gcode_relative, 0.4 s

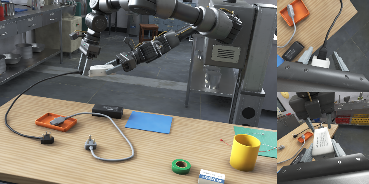R 548 307 144, 77 53 -35, 57 -82 0, 55. L 632 365 149, 21 14 -97, 57 -82 0, 65. Camera 197 1571 555, 15 -92 -36, -98 -18 7

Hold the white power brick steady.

T1 G91 G1 X0.0 Y0.0 Z0.0 A0.0 B0.0 C0.0 S44.8
T2 G91 G1 X-36.8 Y-24.5 Z-2.7 A0.0 B0.0 C0.0 S69.5
